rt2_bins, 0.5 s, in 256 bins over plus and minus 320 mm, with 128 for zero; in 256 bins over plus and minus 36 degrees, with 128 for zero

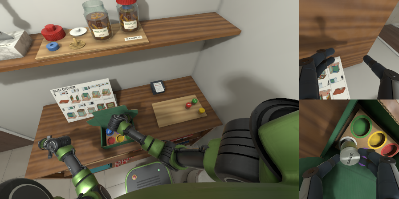R 472 72 93, 10 10 -99, -66 75 0, 38, tips 0 -28 145, 12 28 146, -12 28 146. L 462 543 139, 45 35 -82, -2 92 38, 66, tips 0 42 145, 12 -41 147, -12 -41 147. Base. Camera 102 -16 939, 54 -14 -83, -25 -97 0

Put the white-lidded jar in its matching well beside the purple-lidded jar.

0 129 127 116 132 130 127 207 128 128 128 128 128 128 128 128 128 128 128 128 128 128 128 121 128 128 128 128 128 128 128 128 128 128 128 128
